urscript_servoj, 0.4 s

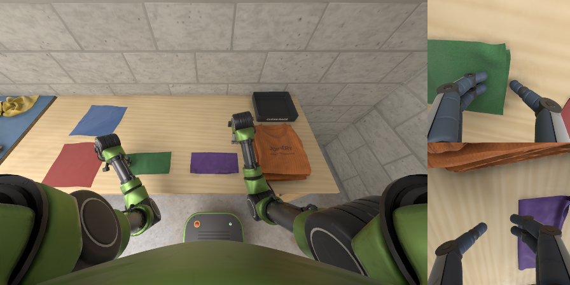R joints -14 12 111 -10 -84 -167, 561 -118 92, 0 0 -100, -100 2 0, 40, tips 0 -29 146, 12 28 146, -12 28 147. L joints 34 7 104 -31 -91 -127, 422 515 18, 0 -6 -100, -7 100 -6, 38, tips 0 28 145, 12 -28 147, -12 -27 147. Torso joints 580. Base. Head 0 58. Camera 101 0 772, 53 0 -85, 0 -100 0
servoj([-0.2473, 0.2040, 1.9382, -0.1671, -1.4586, -2.9177]) # right
rq_move(175) # right
set_thumb([0.000, -0.029, 0.146]) # right
set_index([0.012, 0.028, 0.146]) # right
set_middle([-0.012, 0.028, 0.147]) # right
servoj([0.6018, 0.1307, 1.8162, -0.5410, -1.5849, -2.2084]) # left
rq_move(178) # left
set_thumb([0.000, 0.028, 0.145]) # left
set_index([0.012, -0.028, 0.147]) # left
set_middle([-0.012, -0.027, 0.147]) # left
set_torso([0.580])
set_base([0.000, 0.000, 0.0000])
set_head([0.0001, 1.0115])

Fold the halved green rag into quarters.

servoj([-0.2475, 0.2054, 1.9372, -0.1673, -1.4592, -2.9177]) # right
set_thumb([0.000, -0.028, 0.146]) # right
servoj([0.6010, 0.1282, 1.8114, -0.5373, -1.5831, -2.2045]) # left
rq_move(195) # left
set_thumb([0.000, 0.023, 0.144]) # left
set_index([0.012, -0.022, 0.145]) # left
set_middle([-0.012, -0.022, 0.145]) # left
set_base([0.000, 0.000, -0.0001])
